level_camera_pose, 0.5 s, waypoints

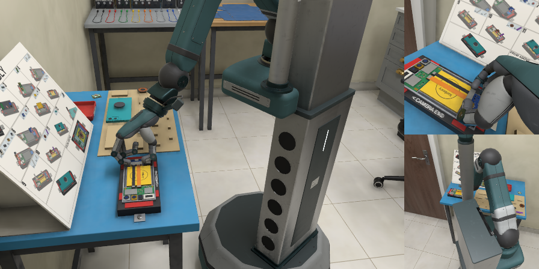R -148 513 680, 10 92 -39, -97 0 -24, 13, tips 17 26 107, 17 66 108, 7 44 69. Base. Camera 542, 1 53 85, 100 -3 0
R463628420510592461403500476013t500500500i500500500m500500500 B500500500

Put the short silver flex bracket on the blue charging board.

R463628421510592461403500477010t500502499i500496499
